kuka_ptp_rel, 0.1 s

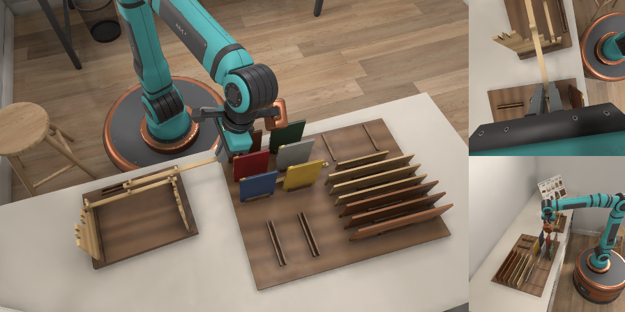R joints -8 -4 99 -17 91 -72, 600 11 201, -5 -30 -95, -99 16 0, 9. Base. Camera 998 -154 930, -45 23 -86, 47 88 -1

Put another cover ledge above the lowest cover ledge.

PTP_REL {A1 2.37, A2 -0.22, A3 0.70, A4 -0.16, A5 -1.15, A6 -2.46}
GRIP(0.0)
